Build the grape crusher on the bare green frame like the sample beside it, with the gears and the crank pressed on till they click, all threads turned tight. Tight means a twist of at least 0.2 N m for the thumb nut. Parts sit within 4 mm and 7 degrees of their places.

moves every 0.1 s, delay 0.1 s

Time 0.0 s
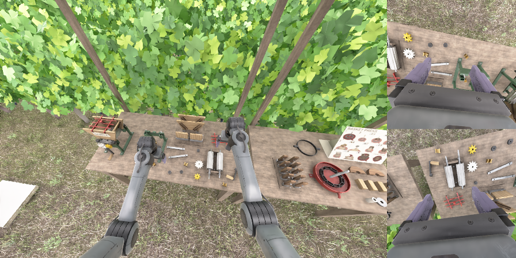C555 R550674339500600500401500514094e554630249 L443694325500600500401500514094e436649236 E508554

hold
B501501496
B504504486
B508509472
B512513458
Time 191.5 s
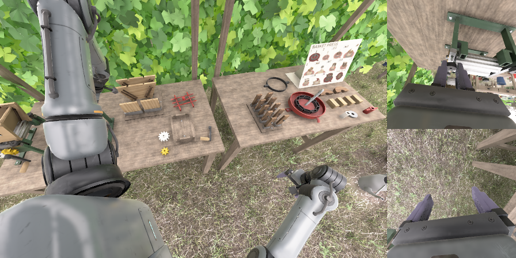C560 R615676268500600500446500584094e550632206 L356645371442581488520500402023e430529342 E557560

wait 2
L500501501
L500503501
L500504500
L500505500
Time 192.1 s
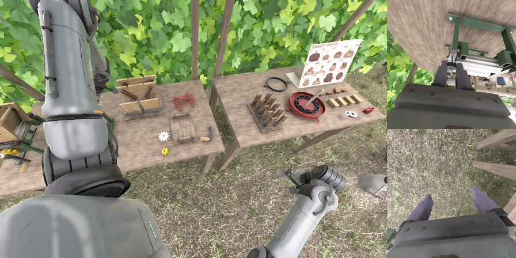C560 R615676268500600500446500584094e550632206 L356646371442581488520500402023e430530342 E557560

L500505500
L499505500
L500507500
L500500499
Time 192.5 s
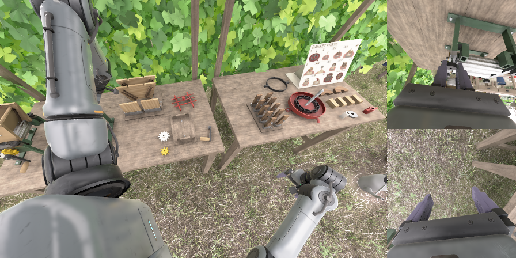C560 R615676268500600500446500584094e550632206 L356647371442580488520500402023e429531343 E557560

hold
hold
L500500500
hold
hold
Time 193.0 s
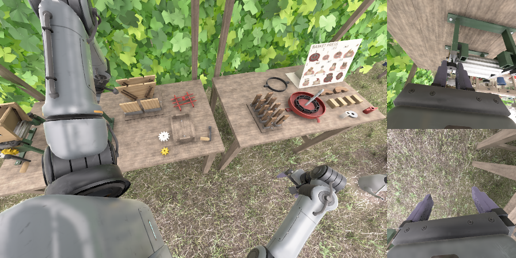C560 R615676268500600500446500584094e550632206 L356647371442581488520500402023e429530343 E557560

L499501500
L498502500500500501500
L499502500
L500502500
L501502501
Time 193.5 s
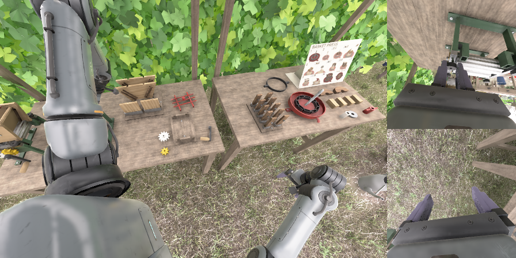C560 R615676268500600500446500584094e550632206 L356647371441580488520500402023e429531343 E557560

L502502501
L502502500
L502502499
hold
L502502498
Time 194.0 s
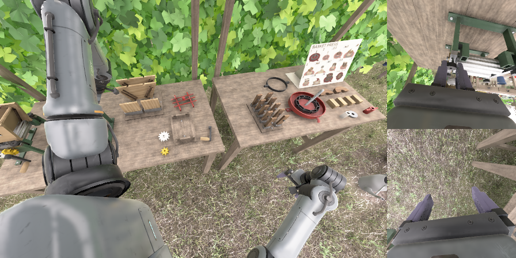C560 R615676268500600500446500584094e550632206 L356647371441580489520501402023e430531343 E557560

L501502498
L500502498
L499502499
hold
L500504500
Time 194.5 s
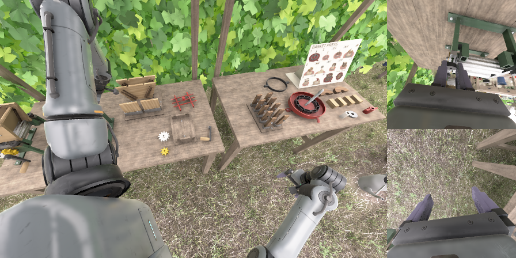C560 R615676268500600500446500584094e550632206 L356647371441580489520501402023e429531343 E557560

L501506500
L501508500
L501510499
hold
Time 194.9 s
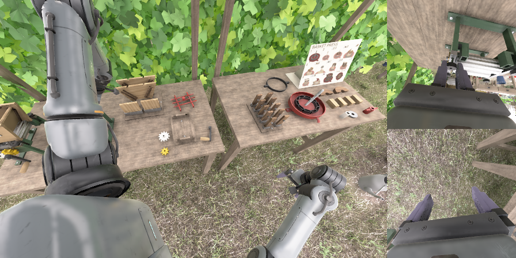C560 R615676268500600500446500584094e550632206 L356647371440579488520500402023e430531343 E557560

hold
hold
L501508499
L501505499
L501502499
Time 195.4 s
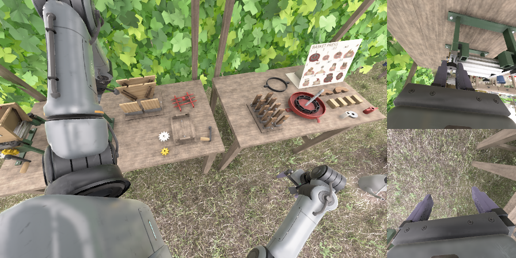C560 R615676268500600500446500584094e550632206 L356647371440579488520500402023e430532343 E557560

L501500499
L501497499
L500495500
L499496501
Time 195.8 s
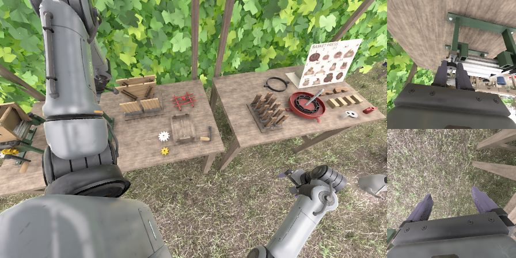C560 R615676268500600500446500584094e550632206 L356646371442580488520500402023e430530343 E557560

hold
L500499500
hold
hold
hold
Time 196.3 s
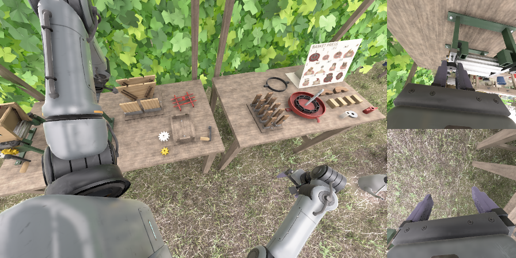C560 R615676268500600500446500584094e550632206 L356645371442580488520500402023e430530342 E557560

L500501500
L501503499
L501505499
L500505499
L499505500
